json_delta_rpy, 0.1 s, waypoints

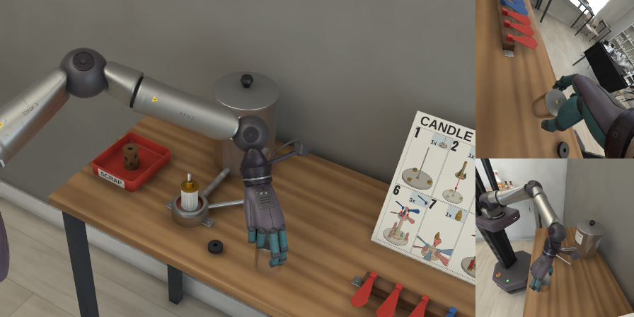R 638 -217 64, 0 0 -100, -19 -98 0, 75, tips 15 2 124, 24 92 125, 6 92 125, -10 40 66, -22 39 59. Base. Camera 97 -1059 1133, 37 67 -64, 89 -45 3

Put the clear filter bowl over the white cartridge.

{"arm": {"position": {"x": -0.3, "y": 0.6, "z": -6.4}, "thumb": {"thumb_x": -0.1, "thumb_y": -0.7, "thumb_z": -0.4}, "index": {"index_x": -0.8, "index_y": 0.3, "index_z": -0.2}, "middle": {"middle_x": 0.0, "middle_y": -0.2, "middle_z": 0.0}, "ring": {"ring_x": -0.1, "ring_y": 0.0, "ring_z": 0.0}, "little": {"little_x": 0.1, "little_y": 0.0, "little_z": -0.2}}, "base": {"forward": 0.0, "left": 0.4, "turn_left": 0.0}}
